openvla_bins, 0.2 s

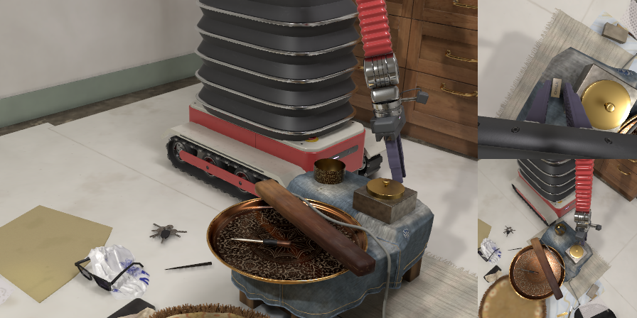R 402 42 1578, 23 92 31, -41 39 -82, 25. Camera 981, 0 -91 -42

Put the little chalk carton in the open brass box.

131 138 131 128 128 128 49
